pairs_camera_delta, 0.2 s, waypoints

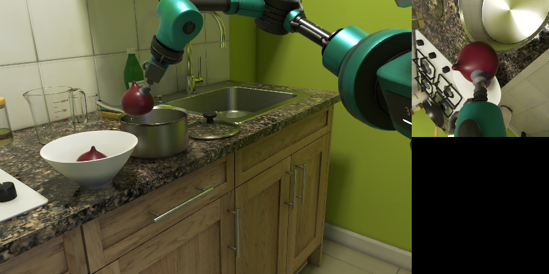R -135 -98 782, -48 72 50, 88 43 22, 0. Camera 323, -3 -95 -32

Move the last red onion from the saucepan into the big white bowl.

position x=-22 y=+5 z=-19 rotation rx=+0.0 ry=-6.4 rz=-1.5
